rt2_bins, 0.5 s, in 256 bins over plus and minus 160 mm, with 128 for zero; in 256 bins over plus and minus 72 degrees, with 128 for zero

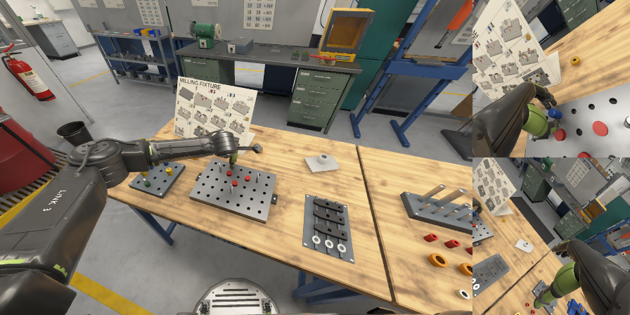R 311 -471 476, 0 0 -100, 100 0 0, 96, tips 15 -12 123, 21 106 124, 4 106 125, -13 107 122, -28 104 102. L 565 4 56, -1 1 -100, -100 8 1, 28, tips 15 -25 124, 24 -68 125, 6 -68 125, -10 -40 59, -22 -40 54. Base. Head -1 46. Camera 103 -4 571, 69 -1 -72, -2 -100 0

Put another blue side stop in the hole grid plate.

0 128 128 128 128 128 128 0 128 128 128 128 128 128 128 128 128 128 128 128 128 128 128 129 137 157 128 128 127 183 128 128 128 128 128 128 128 128 128 128 128 130 129 129 132 128 128 128 128 128
